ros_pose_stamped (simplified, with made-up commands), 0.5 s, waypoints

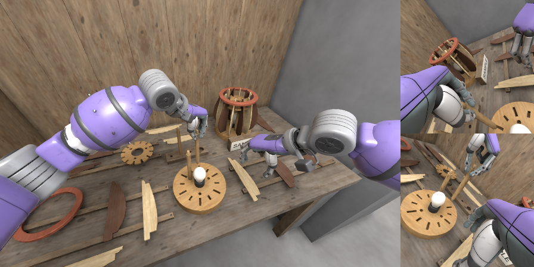R 434 -186 180, 2 2 -100, 78 62 2, 62, tips 15 8 124, 24 86 126, 6 85 125, -10 40 66. L 534 -12 227, 3 -1 -100, -74 67 -3, 5, tips 15 -36 124, 23 -55 125, 6 -58 125, -10 -43 56. Base. Camera 147 -4 558, 77 -4 -64, -5 -100 0
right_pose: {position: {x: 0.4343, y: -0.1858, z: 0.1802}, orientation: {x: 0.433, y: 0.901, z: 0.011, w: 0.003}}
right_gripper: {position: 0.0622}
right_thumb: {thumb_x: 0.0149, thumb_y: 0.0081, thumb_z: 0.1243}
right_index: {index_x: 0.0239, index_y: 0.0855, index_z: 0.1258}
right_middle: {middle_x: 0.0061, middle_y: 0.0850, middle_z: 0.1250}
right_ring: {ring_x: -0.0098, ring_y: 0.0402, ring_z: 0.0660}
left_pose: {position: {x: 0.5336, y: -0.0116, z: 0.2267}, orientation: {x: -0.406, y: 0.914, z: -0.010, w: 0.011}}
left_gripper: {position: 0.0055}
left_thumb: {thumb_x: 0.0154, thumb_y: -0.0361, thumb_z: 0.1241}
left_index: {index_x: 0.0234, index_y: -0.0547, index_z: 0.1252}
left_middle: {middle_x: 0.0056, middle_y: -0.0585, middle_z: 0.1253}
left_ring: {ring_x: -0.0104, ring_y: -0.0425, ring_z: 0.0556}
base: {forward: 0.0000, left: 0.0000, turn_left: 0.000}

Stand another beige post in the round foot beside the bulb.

right_pose: {position: {x: 0.4345, y: -0.1857, z: 0.1801}, orientation: {x: 0.433, y: 0.901, z: 0.011, w: 0.003}}
right_gripper: {position: 0.0621}
right_thumb: {thumb_x: 0.0149, thumb_y: 0.0083, thumb_z: 0.1243}
right_index: {index_x: 0.0238, index_y: 0.0857, index_z: 0.1258}
right_middle: {middle_x: 0.0060, middle_y: 0.0852, middle_z: 0.1250}
right_ring: {ring_x: -0.0098, ring_y: 0.0407, ring_z: 0.0659}
left_pose: {position: {x: 0.4889, y: -0.0524, z: 0.2016}, orientation: {x: -0.376, y: 0.926, z: -0.022, w: 0.010}}
left_gripper: {position: 0.0000}
left_thumb: {thumb_x: 0.0144, thumb_y: -0.0461, thumb_z: 0.1200}
left_index: {index_x: 0.0222, index_y: -0.0497, index_z: 0.1233}
left_middle: {middle_x: 0.0058, middle_y: -0.0534, middle_z: 0.1230}
left_ring: {ring_x: -0.0104, ring_y: -0.0435, ring_z: 0.0556}
base: {forward: 0.0000, left: -0.0002, turn_left: 0.000}
